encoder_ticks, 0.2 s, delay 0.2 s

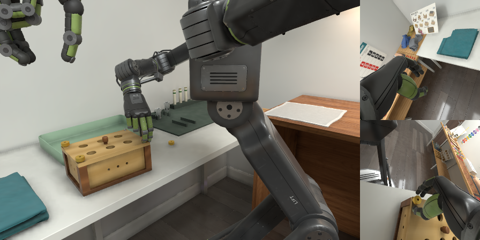R joints 65 26 -85 114 91 -65 -43, 269 30 885, 0 0 -100, -57 82 0, 32, tips 14 23 124, 24 70 126, 6 71 126, -10 40 62, -22 40 55. L joints 73 138 -45 128 110 -72 19, 208 482 1176, 1 0 -100, -94 -33 -1, 34, tips 15 -22 124, 23 -71 125, 7 -71 125, -10 -41 66, -21 -39 60. Torso joints 436. Base. Camera -26 768 1192, 22 -92 -31, -97 -22 -3
2783,2342,1083,3350,3082,1308,1564,32,14,23,124,24,70,126,6,71,126,-10,40,62,-22,40,55,2884,3620,1540,3504,3297,1228,2269,34,15,-22,124,23,-71,125,7,-71,125,-10,-41,66,-21,-39,60,436,0,0,2048

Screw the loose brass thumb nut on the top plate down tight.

2824,2184,1063,3165,3251,1046,1086,25,15,28,124,24,64,125,6,65,126,-10,40,66,-21,39,59,2883,3620,1541,3504,3298,1228,2269,34,15,-22,124,23,-71,125,7,-71,125,-10,-41,65,-21,-39,60,436,0,0,2048
